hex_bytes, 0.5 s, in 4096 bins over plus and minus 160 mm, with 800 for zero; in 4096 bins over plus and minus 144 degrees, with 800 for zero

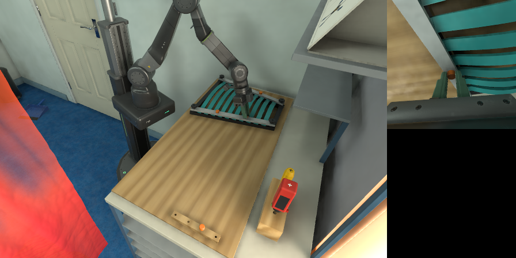R 268 680 865, 28 94 -21, 59 0 81, 15. Base. Camera 745, 1 67 74, 100 -1 0

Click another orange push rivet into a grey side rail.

8078038047FE7FD801FFF800800800
